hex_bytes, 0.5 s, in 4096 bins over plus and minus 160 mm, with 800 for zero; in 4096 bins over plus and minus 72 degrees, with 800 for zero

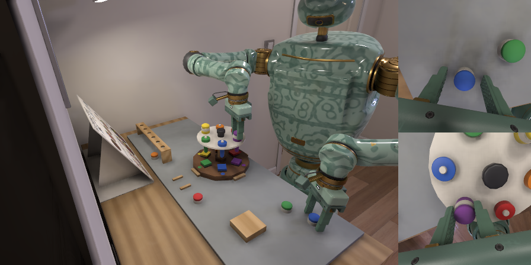R 116 392 761, 1 100 0, -31 0 95, 30. L 292 523 486, -14 99 -2, -6 1 100, 54. Base. Camera 550, -2 45 89, 100 5 0

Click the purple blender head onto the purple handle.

7F980B7D7800800800D2E800800800800800800816800800800
